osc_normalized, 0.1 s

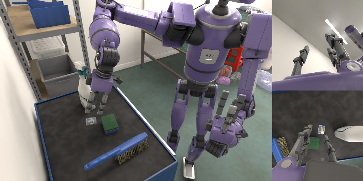R 465 -493 130, 16 -31 -94, -90 -44 -1, 49. L 468 48 261, -1 -3 100, -98 18 0, 64. Camera 1006 -161 680, -77 -20 -61, -25 97 0

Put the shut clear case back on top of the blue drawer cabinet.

[0.007, 0.047, 0.068, 0.000, 0.000, 0.000, 0.23, 0.000, 0.000, 0.000, 0.000, 0.000, 0.000, 0.00]
